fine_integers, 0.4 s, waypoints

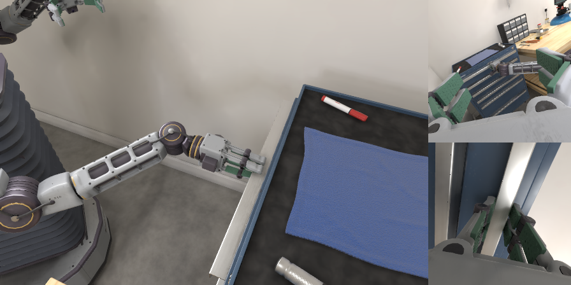R 776 -476 65, 73 -67 -9, 7 -6 100, 25. L 467 55 296, 28 -96 -8, -96 -28 -6, 112. Camera 483 -885 684, 27 63 -73, 93 -38 2
77632,-47576,6493,15564,6822,6239,2497,46705,5543,29640,14620,-11625,14104,11200

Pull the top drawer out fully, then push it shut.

78659,-48614,6532,15701,6963,6197,50,46686,5548,29637,14611,-11633,14109,11200
